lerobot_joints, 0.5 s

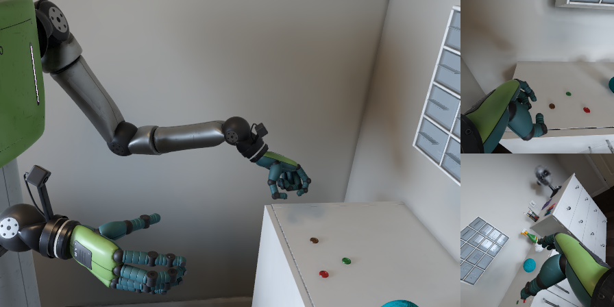R joints -19 20 -3 138 -19 -36 124, 475 -234 243, 83 55 -7, 55 -84 -3, 96, tips 15 -12 123, 21 106 124, 4 106 125, -13 107 122, -28 104 102. L joints 26 13 -12 86 14 -57 55, 690 185 89, 34 -52 -78, -86 -51 -3, 16, tips 17 -25 107, 17 -69 107, 6 -43 74, -10 -40 66, -22 -39 59. Camera 615 -766 674, -8 89 -45, 99 13 7
{"right_j1.pos": -19.3, "right_j2.pos": 19.9, "right_j3.pos": -2.8, "right_j4.pos": 137.5, "right_j5.pos": -19.5, "right_j6.pos": -35.9, "right_j7.pos": 123.9, "right_grip.pos": 100, "right_thumb_x.pos": 14.9, "right_thumb_y.pos": -12.0, "right_thumb_z.pos": 123.1, "right_index_x.pos": 21.1, "right_index_y.pos": 105.6, "right_index_z.pos": 124.2, "right_middle_x.pos": 3.9, "right_middle_y.pos": 106.3, "right_middle_z.pos": 125.3, "right_ring_x.pos": -12.6, "right_ring_y.pos": 106.7, "right_ring_z.pos": 121.6, "right_little_x.pos": -28.2, "right_little_y.pos": 104.3, "right_little_z.pos": 102.2, "left_j1.pos": 25.7, "left_j2.pos": 12.9, "left_j3.pos": -11.8, "left_j4.pos": 86.2, "left_j5.pos": 14.3, "left_j6.pos": -56.6, "left_j7.pos": 55.5, "left_grip.pos": 17, "left_thumb_x.pos": 17.5, "left_thumb_y.pos": -24.9, "left_thumb_z.pos": 106.6, "left_index_x.pos": 17.2, "left_index_y.pos": -68.7, "left_index_z.pos": 107.3, "left_middle_x.pos": 6.0, "left_middle_y.pos": -43.5, "left_middle_z.pos": 74.3, "left_ring_x.pos": -10.0, "left_ring_y.pos": -40.4, "left_ring_z.pos": 66.2, "left_little_x.pos": -21.6, "left_little_y.pos": -38.6, "left_little_z.pos": 59.4}

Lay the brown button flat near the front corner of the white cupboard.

{"right_j1.pos": -19.4, "right_j2.pos": 20.0, "right_j3.pos": -2.7, "right_j4.pos": 137.5, "right_j5.pos": -19.4, "right_j6.pos": -35.8, "right_j7.pos": 124.0, "right_grip.pos": 100, "right_thumb_x.pos": 14.9, "right_thumb_y.pos": -12.0, "right_thumb_z.pos": 123.1, "right_index_x.pos": 21.1, "right_index_y.pos": 105.6, "right_index_z.pos": 124.2, "right_middle_x.pos": 3.9, "right_middle_y.pos": 106.3, "right_middle_z.pos": 125.3, "right_ring_x.pos": -12.6, "right_ring_y.pos": 106.7, "right_ring_z.pos": 121.6, "right_little_x.pos": -28.2, "right_little_y.pos": 104.3, "right_little_z.pos": 102.2, "left_j1.pos": 34.9, "left_j2.pos": 12.3, "left_j3.pos": -21.3, "left_j4.pos": 69.1, "left_j5.pos": 14.7, "left_j6.pos": -51.7, "left_j7.pos": 57.2, "left_grip.pos": 17, "left_thumb_x.pos": 17.5, "left_thumb_y.pos": -24.8, "left_thumb_z.pos": 106.6, "left_index_x.pos": 17.2, "left_index_y.pos": -68.8, "left_index_z.pos": 107.2, "left_middle_x.pos": 6.0, "left_middle_y.pos": -44.1, "left_middle_z.pos": 74.6, "left_ring_x.pos": -10.1, "left_ring_y.pos": -40.6, "left_ring_z.pos": 66.3, "left_little_x.pos": -21.4, "left_little_y.pos": -38.5, "left_little_z.pos": 59.3}
